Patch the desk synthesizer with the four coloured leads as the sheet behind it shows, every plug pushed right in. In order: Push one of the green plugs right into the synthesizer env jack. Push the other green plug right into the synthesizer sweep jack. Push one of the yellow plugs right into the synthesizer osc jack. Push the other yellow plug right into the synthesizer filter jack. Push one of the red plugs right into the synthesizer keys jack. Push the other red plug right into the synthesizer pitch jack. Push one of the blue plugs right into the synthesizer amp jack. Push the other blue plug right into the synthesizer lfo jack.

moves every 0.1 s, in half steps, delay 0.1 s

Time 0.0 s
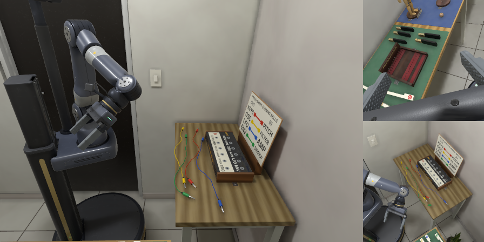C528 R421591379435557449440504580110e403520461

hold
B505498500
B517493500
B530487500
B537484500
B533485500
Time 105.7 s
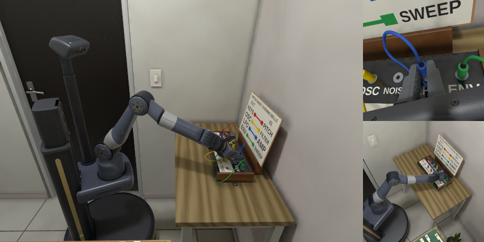C528 R581658451580556519523499403012e459591461

R502544499499500505500
R503540501499500505500
R504540500
hold
hold
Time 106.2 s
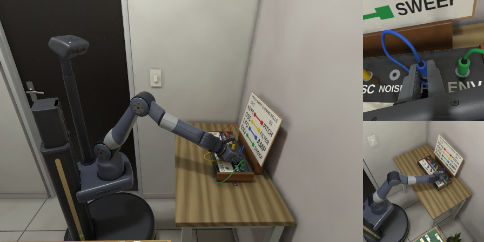C528 R581662451580557519523499403013e460593461

hold
R502536499
R503538498
hold
hold
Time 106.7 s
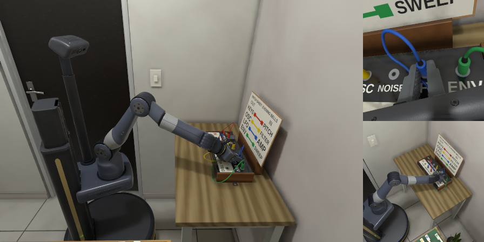C528 R581662451580557519524499403013e461593461

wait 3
R502518499499500503500
R499504498500502500514
R499500498499502498500
hold
hold
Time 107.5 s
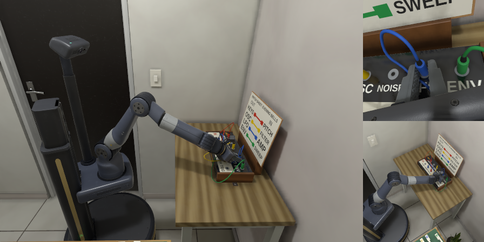C528 R581662450580557519523499403021e460593461

R498500501
R485490498
R471472494
R463446492
R457426490
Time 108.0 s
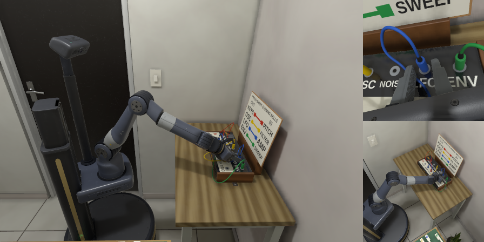C528 R578660450580557518523499403026e457590461

R455414491
R454412493500498500540
R452412494500500500540
R449414493501500502540
R441420495501500502540
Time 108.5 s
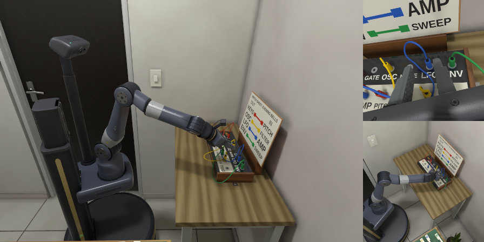C528 R566638448580556518523499403036e441581464

R435430492500500500535
R431446494
R435462497
R452470498
R473474497
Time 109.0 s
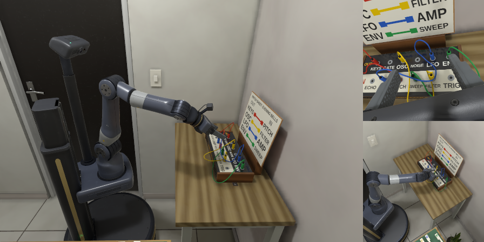C528 R549621446580557518523499403080e424575468

R490486499
R497494499
hold
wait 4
R500502500
hold
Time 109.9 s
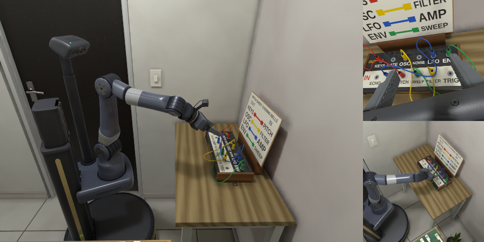C528 R545617446580557519523499403080e421574469

R500500500
hold
hold
hold
hold
